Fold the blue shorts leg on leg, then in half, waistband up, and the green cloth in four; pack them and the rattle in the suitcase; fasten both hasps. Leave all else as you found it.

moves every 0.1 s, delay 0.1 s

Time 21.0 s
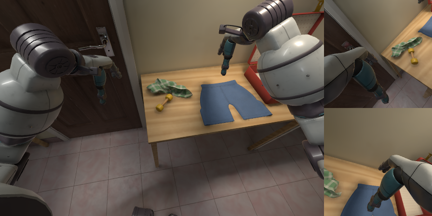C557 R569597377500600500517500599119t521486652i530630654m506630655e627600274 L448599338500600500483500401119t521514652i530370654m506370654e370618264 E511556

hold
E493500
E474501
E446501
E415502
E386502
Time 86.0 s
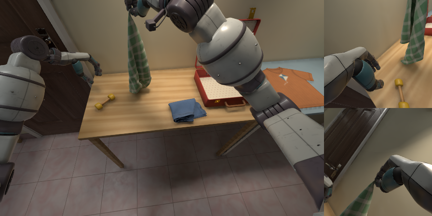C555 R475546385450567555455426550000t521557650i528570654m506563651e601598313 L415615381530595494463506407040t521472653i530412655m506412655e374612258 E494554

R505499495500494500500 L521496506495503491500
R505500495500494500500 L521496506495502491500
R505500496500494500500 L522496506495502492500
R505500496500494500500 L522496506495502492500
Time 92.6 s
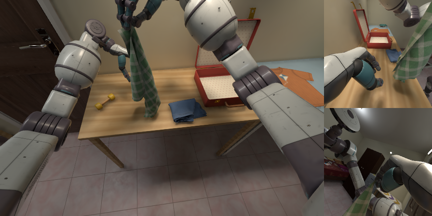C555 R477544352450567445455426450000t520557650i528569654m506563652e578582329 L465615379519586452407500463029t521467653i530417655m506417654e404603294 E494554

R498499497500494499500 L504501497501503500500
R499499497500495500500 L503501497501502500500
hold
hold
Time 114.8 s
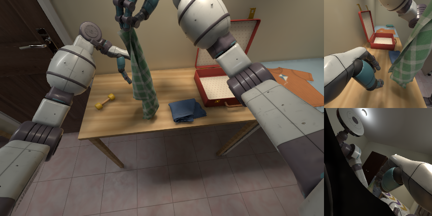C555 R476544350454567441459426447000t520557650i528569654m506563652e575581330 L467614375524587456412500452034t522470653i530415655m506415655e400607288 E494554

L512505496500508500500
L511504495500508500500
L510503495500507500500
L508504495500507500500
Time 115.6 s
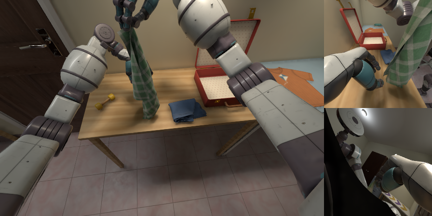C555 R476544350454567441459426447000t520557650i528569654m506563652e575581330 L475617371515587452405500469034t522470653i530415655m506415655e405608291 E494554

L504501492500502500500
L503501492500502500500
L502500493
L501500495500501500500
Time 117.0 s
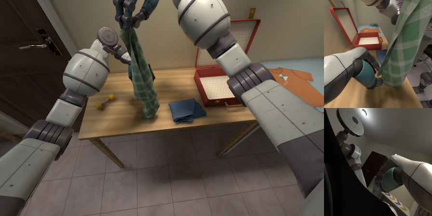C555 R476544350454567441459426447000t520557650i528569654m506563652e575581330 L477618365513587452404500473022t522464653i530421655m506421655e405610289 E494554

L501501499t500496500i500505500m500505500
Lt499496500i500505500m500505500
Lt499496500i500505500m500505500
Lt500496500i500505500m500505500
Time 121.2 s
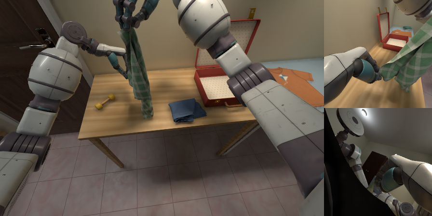C555 R476544350454567441459426447000t520557650i528569654m506563652e575581330 L457608377537587466432500426000t520450654i530436655m506444652e389610278 E494554

L500500500
R500500500
hold
hold
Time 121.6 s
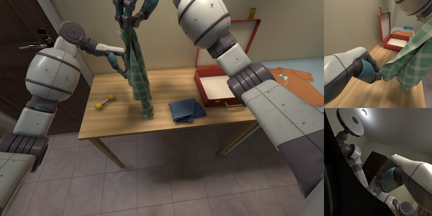C555 R476544350454567441459426447000t520557650i528569654m506563652e575581330 L456608377537587466432500426000t520450654i530436655m506444652e389609278 E494554

hold
hold
hold
hold
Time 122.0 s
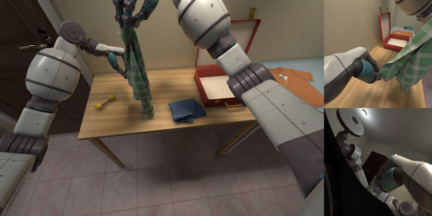C555 R476544350454567441459426447000t520557650i528569654m506563652e575581330 L456608377537587466432500426000t520450654i530436655m506444652e389609278 E494554

hold
hold
hold
hold
hold
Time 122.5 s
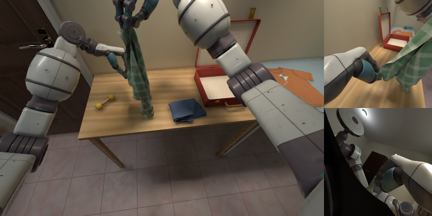C555 R476544350454567441459426447000t520557650i528569654m506563652e575581330 L456608377537587466432500426000t520450654i530436655m506444652e389609278 E494554

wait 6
L500499500
R502500500500501500500 L498497500501500500500
R504500500500503500500 L496494499502499500500
R505500499500504499500 L495492498502499499500
R505500499500505499500 L495491498503500499500
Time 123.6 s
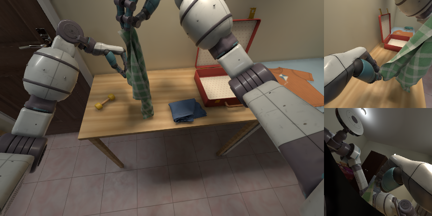C555 R478544350453567443457426448000t520557650i528569654m506563652e577582329 L455606376538587468433502426000t520450654i530436655m506444652e388609277 E494554

R505500500500505500500 L494491499503500500500
R506501500500505500500 L493490499503499500500
R507501500500506500500 L492490498503499499500
R508501499500507500500 L492489497503500499500
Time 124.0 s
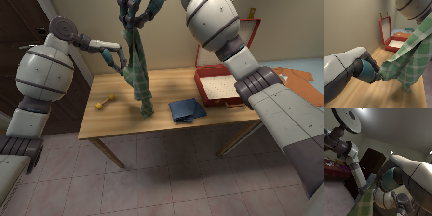C555 R480544350449568447452426452000t520557650i528569654m506563652e583584327 L452602376538588473434506425000t520450654i530436655m506444652e385609276 E494554

R508501499500507500500 L493488497504500499500
R508501500500507500500 L493487497504499499500
R508501500500508500500 L492488497504499499500
R509502500500509499500e523502491 L492487497504499500500
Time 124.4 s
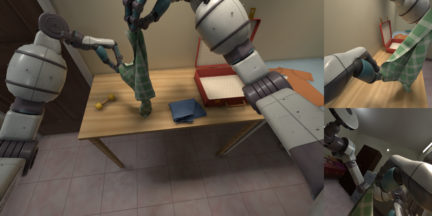C555 R483545351443568454447427457000t520557650i528569654m506563652e591586324 L449597375539589479434511425000t520450654i530436655m506444652e383608274 E494554

R510502499501508499500e524501490 L492486496504499500500
R510502499501508500500 L493486496505499499500
R510503499500509500500 L493486496505499499500
R510503499500510500500 L493487496505499499500
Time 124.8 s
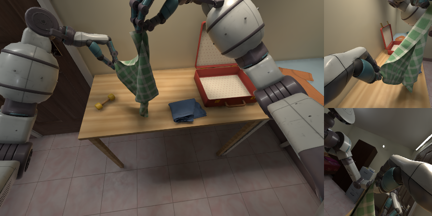C555 R487546351439569462441428464000t520557650i528569654m506563652e600587319 L446591373540591486436517425000t520450654i530436655m506444652e380608271 E494554

R511503499500510500500 L494487495505499499500
R512503499501509499500 L496487494505499499500
R512503499501509499500 L497486495505499499500
R512503499500510500500 L498487495505499499500
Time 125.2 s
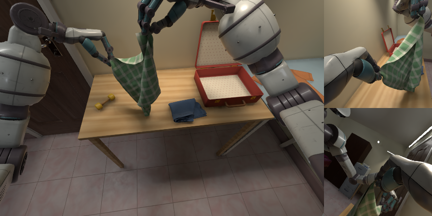C555 R492547351435570472435429472000t520557650i528569654m506563652e610589314 L444585371541591494437524426000t520450654i530436655m506444652e377608268 E494554

R511505499500510500500 L499488494506499500500
R512504499500510499500e526498484 L499488493506498500500
R512504499500510499500 L499488492506498500500
R512505499500510499500 L500488491506498501500
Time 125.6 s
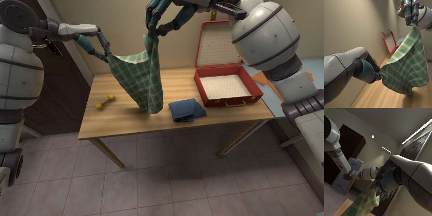C555 R497549351432571482431430482000t520557650i528569654m506563652e621588307 L443579369541591504439530427000t520450654i530436655m506444652e375609265 E494554

R512506498500510499500 L500487490506497501500
R512507498500510499500 L500488489506497501500
R512508499500510499500 L501490488505498501500
R512508499500510499500 L501490488505498500500
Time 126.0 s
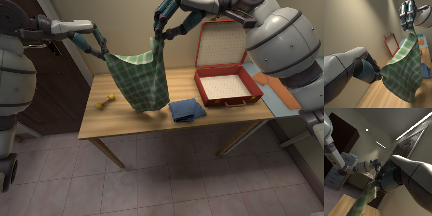C555 R502552351431572492428431493000t520557650i528570654m506563652e631588299 L443574364539591513442536427000t520450654i530436655m506444652e373609261 E494554

R512509499500509499500 L501490487506498500500
R512509499500509498500 L501490486506498501500
R511509499500509498500 L501491486505498501500
R511509498500509499500 L501491486505498500500
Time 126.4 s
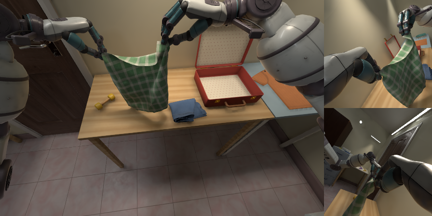C555 R507556351433574502426433503000t520557650i528570654m506563651e640586291 L443570359537590523444541428000t521450654i530436655m506444652e371610256 E494554

R511510499500508499500e520491480 L502493486504498500500
R511510499500508499500e519490481 L502492486505498500500
R510510499500508499500 L501493486505498501500
R509510499500508499500 L502494486504498501500
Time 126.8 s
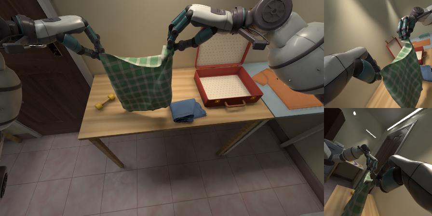C555 R511560351434575510426434513000t520557650i528570654m506563651e648583283 L444567353536588530446546430000t521450654i530436655m506444652e369612251 E494554

R509508499501507499500 L501493487504498500500
R509509499500507499500 L501495488504499500500
R508508499500506499500 L502495488503499501500e500504493
R508507499500506499500 L502496489503499501500
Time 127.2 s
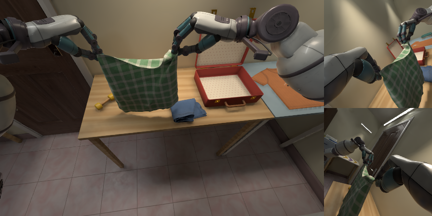C555 R515564351437576517427435520000t521557650i528570654m506563651e654579277 L445564348534587537447550431000t521450654i530436655m506444652e369613247 E494554

R507507499500505499500 L502497490503499500500
R507507499500505499500 L501496490503499500500
R506506500500505499500 L500496491502499500500
R505505499500504499500 L501497492502499501500
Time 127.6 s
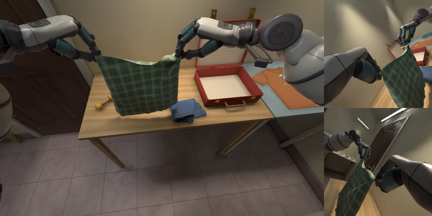C555 R518567351439576521428436526000t521557650i528570654m506563651e658576272 L445562344533585541448553432000t521450654i530436655m506444652e368615244 E494554

R503504499 L501499496
hold
hold
hold
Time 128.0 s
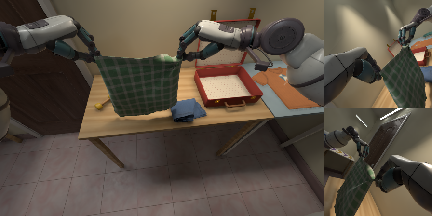C555 R519568351440577522428436527000t521557650i528570654m506563651e659575270 L445562343532585542448553433000t521450654i530436655m506444652e368615243 E494554

hold
hold
hold
hold
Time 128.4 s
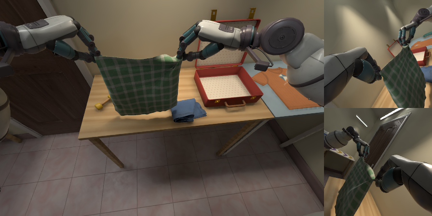C555 R519568351440577522428436527000t521557650i528570654m506563651e659575271 L445562343532585542448553433000t521450654i530436655m506444652e368615243 E494554

hold
hold
hold
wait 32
Ri501477490
